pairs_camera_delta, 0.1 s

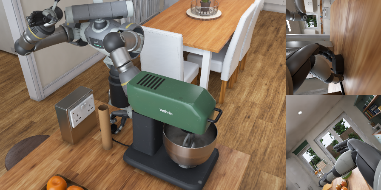R -405 -310 1219, 50 44 -74, -84 6 -53, 81, tips 13 -10 103, 18 89 104, 3 90 105, -11 90 102, -24 88 86. L -143 154 1372, -53 85 3, 75 48 -45, 44, tips 13 -10 105, 20 -67 105, 5 -67 106, -8 -34 56, -18 -33 50. Camera 929, -2 -82 -57

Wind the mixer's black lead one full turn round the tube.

R: position x=+0 y=+0 z=+0 | L: position x=+0 y=+0 z=+0 grip=-17 thumb thumb_x=+2 thumb_y=-23 thumb_z=-4 index index_x=-1 index_y=+11 index_z=-1 middle middle_x=+0 middle_y=+11 middle_z=-3 ring ring_x=+0 ring_y=+0 ring_z=-3 little little_x=+1 little_y=+0 little_z=-2
